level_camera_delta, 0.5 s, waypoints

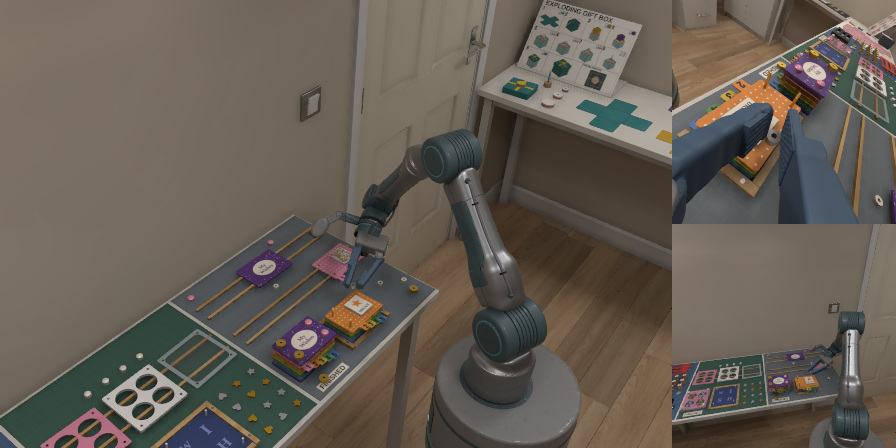R 86 1254 1387, -30 45 -84, -95 -12 28, 13. Base. Camera 2148, 2 61 79, 100 -4 0

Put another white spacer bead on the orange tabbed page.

R462494450500505501496 B500500500
